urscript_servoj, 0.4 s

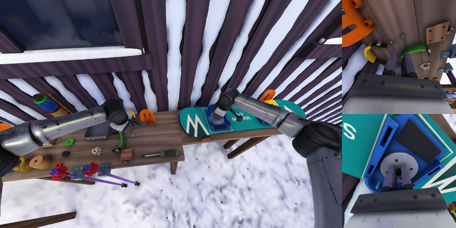R joints 78 46 -94 78 84 -76 -13, 598 -340 65, 1 0 -100, -71 70 0, 14. L joints 90 39 -104 100 80 -75 -57, 548 193 121, 11 4 -99, -86 51 -8, 16. Torso joints 303. Base. Head -6 55. Camera 232 -8 662, 57 -6 -82, -11 -99 0
servoj([1.3583, 0.8090, -1.6371, 1.3601, 1.4700, -1.3195, -0.2217]) # right
rq_move(216) # right
servoj([1.5694, 0.6845, -1.8180, 1.7476, 1.4035, -1.3105, -1.0010]) # left
rq_move(212) # left
set_torso([0.303])
set_base([0.000, 0.000, 0.0000])
set_head([-0.1068, 0.9600])

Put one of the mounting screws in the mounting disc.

rq_move(254) # right
servoj([1.5757, 0.6874, -1.9185, 1.8654, 1.2176, -1.2333, -1.4437]) # left
set_base([0.000, 0.000, -0.0003])
